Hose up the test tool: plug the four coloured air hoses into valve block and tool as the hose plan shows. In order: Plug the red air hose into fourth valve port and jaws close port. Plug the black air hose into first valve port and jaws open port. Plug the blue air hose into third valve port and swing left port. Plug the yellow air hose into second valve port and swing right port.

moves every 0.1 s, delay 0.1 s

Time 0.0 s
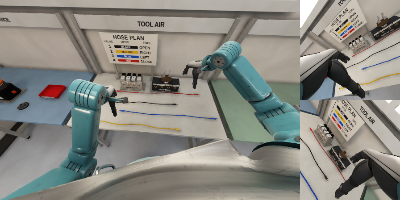C553 R556595357500600500476500597096t515488623i521606624m504606625e609577287 L458599318500600500524500403096t515512623i521394624m504394625e439605252 E486553

hold
B504501496
B514503487
B528506474
B541509462
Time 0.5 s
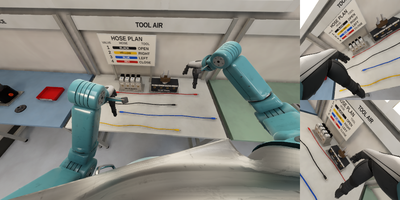C553 R556595357500600500476500597096t515488623i521606624m504606625e609577287 L458599318500600500524500403096t515512623i521394624m504394625e439605250 E486553

B550511454
B556511449
B558511447
B555511448
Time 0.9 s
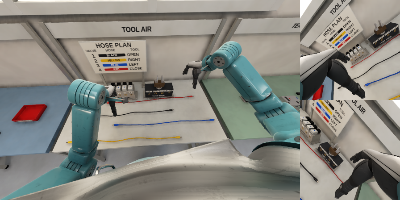C553 R556595357500600500476500597096t515488623i521606624m504606625e609577287 L458599318500600500524500403096t515512623i521394624m504394625e439605253 E486553

B550510453
B541508461
B529506472
B516503485
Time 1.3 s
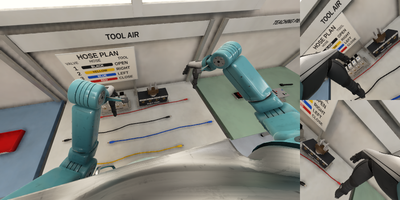C554 R556595357500600500476500597096t515488623i521606624m504606625e609577286 L458600318500600500524500403096t515512623i521394624m504394625e439604252 E486553

hold
hold
hold
hold
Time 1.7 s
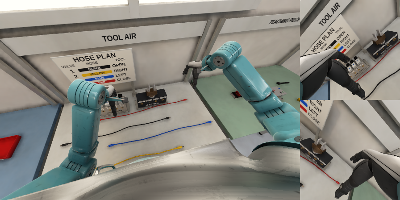C553 R556595357500600500476500597096t515488623i521606624m504606625e609577287 L458599318500600500524500403096t515512623i521394624m504394625e439605253 E486553

hold
hold
hold
E501500
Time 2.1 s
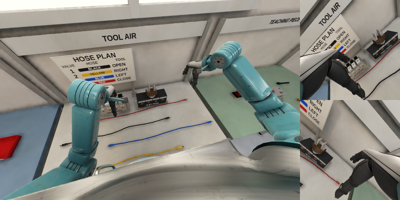C553 R556595357500600500476500597096t515488623i521606624m504606625e609577287 L458599318500600500524500403096t515512623i521394624m504394625e439605252 E486553

E514502
E536506
E553509
E552508
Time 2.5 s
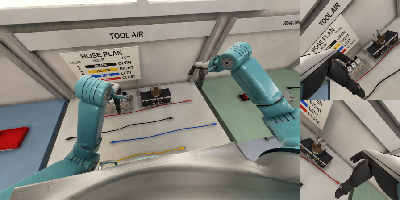C555 R570595350500600500488500599096t515488623i521606624m504606625e615577274 L468599323500600500512500401096t515512623i521394624m504394625e442604260 E493555

hold
hold
hold
hold
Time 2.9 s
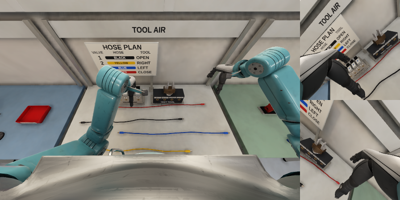C555 R584595341500600500500500600096t515488623i521606624m504606625e619577260 L479599326500600500500500400096t515512623i521394624m504394625e446604267 E500556

hold
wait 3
Li499500500m500513500
Li496500500m500539491
Li495500500m501557468
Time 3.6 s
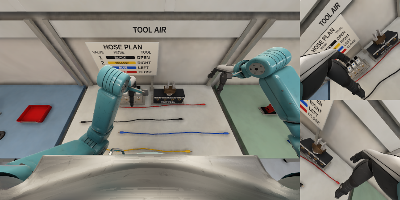C555 R584595341500600500500500600096t515488623i521606624m504606625e619577260 L479599326500600500500500400095t515512623i520394624m504410625e446604267 E500556

Li495500500m502547453
Lm502524459
hold
hold
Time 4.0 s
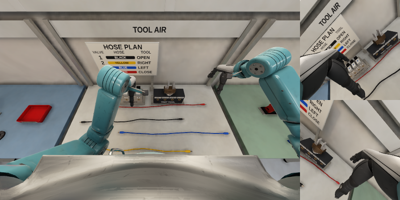C555 R584595341500600500500500600096t515488623i521606624m504606625e619577260 L479599326500600500500500400072t515512623i515395624m506456576e446604267 E500556

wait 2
Rm500498500
Ri498500500m500481499
Ri496500500m500456485
Ri495500500m501444462
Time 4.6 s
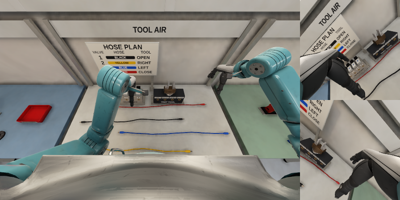C555 R584595341500600500500500600087t515488623i518605624m504574618e619577260 L479599326500600500500500400072t515512623i515395624m506457575e446604267 E500556

Rm502458456
Ri498500500m502481468
hold
Rm501498493
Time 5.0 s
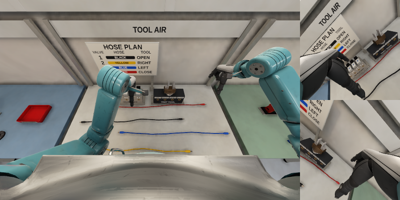C555 R584595341500600500500500600072t515488623i516605624m506544579e619577260 L479599326500600500500500400072t515512623i515395624m506457575e446604267 E500556

Rm500500495
R500501499t500503501i499497501 L498501500t500497501i500509502
R501507497500499499500t500509501i499491501 L489506499500501501500t500492502i500514502
R503513494500497497500t500511501i500489501 L477512499501503503500t500489501i500516497e471504493
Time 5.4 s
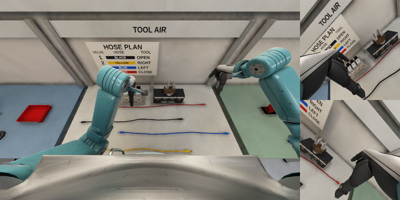C556 R584597340501600500499500600063t515493624i515599625m506544575e619577259 L476600326499600500499500400061t515507624i515406626m506457575e444604266 E500555

R503520491501495496500t500511500i500488500 L465519499501505504500t500488500i500512493e447501492
R504525489501495495500t500510497i500488491 L457523498500505504500t500490498i500510486e439499485
R505527488501495495500t500511491i500487485 L454524498500506505500t500491493i501511485e446499476
R505528488501494495500t501513483i501489484 L455525498501506505500t500489487i501510490e455499470
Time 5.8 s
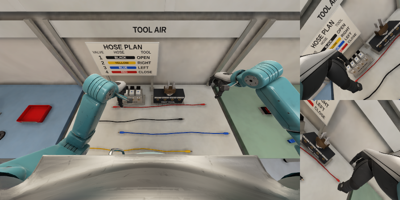C556 R586606336507600501492499600042t516506622i515583618m506544574e622578252 L461609326493600501492501400042t516495623i515420612m506457575e422605259 E500555

R505528488501494495500t500510485i501490490 L455525498501506505500t500489484i501510495
R505528488500495495500t500510490i501490496 L455525498501506505500t501490488
R505527488500495495500t500511496i501490499 L454525498501505505500t501489494i501505500
R505527488501494495500t501511499i501495500 L454525498501505505500t501490498i501505500
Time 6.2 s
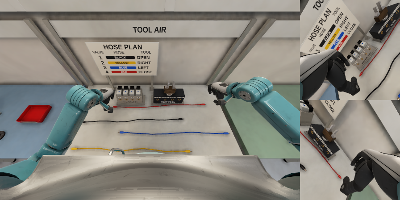C556 R588617331514599503484499599023t516520607i517571608m506544574e623578244 L441619325486599504484501401023t517482607i517430608m506457575e405602246 E500556

R505527488501494495500t501509500i500495500 L454525498501506505500i500501500
R505528488501495495500t500504498i501493497m500500498 L454524498501506505500t500495498i501508497m500500498
R505528489501495495500t500495500i500497500m500499500 L454525498501506506500t500503500i500502500m500500499
R504526489500495495500t500499500 L456524498501505506500t500499500
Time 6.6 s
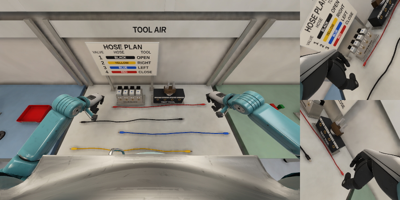C555 R591630326522597507475499597014t517525606i518564607m506543574e624578237 L419631324478597507474501403014t517475606i518435607m506457573e392595234 E500556

R503521490500495496500t501501501m500500501 L464520498500504504500t501498501m500500501
R503516493500497497500 L474514499500503503500
R502509496t501508497i502492496m500501499 L486507500t501492497i502508497m500500499
Rt500501500i500501500m500501500 Lt500499500i500500501m500500501
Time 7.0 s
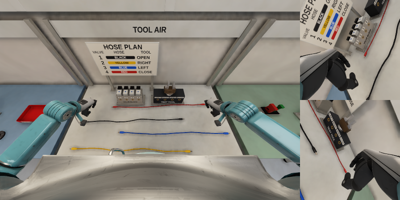C555 R592636323525596507471500596010t518529606i518564607m506543574e624579235 L409636324475596508470500404010t518471606i518436607m506457574e387590230 E500556

R500500500500499500500 Li500499500
Ri499504502m500500501 Li499496501m500500501
R500500500500500500500
hold
R500501500 L500501500
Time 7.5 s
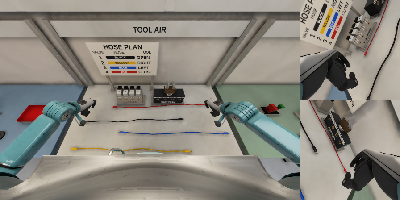C555 R592636323525596508471500596011t517528607i518565608m506544574e624579235 L409636324474596508471500404011t518472607i518435607m506457575e387590230 E500556

R500505500e499506499 L500506500e499504500
R500514500e499515499 L500514499e497510500
R500522500e499522499 L500522499e497517500
R500526500e498525499 L500526500e498520501
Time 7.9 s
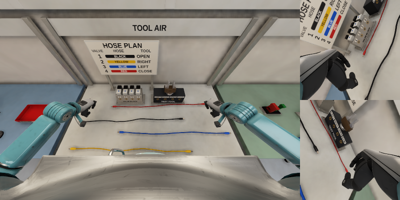C555 R592637322525596508471500596011t517528607i518565608m506544574e623578233 L409637322474596508471500404011t518472607i518435607m506457575e387588229 E500555

R500526500e498525499 L500526501e499520501
R500523500e499523500 L500523500e498519501
R500521500e500521500 L500521500e498519501
R500520500e500521500 L500520500e498518501
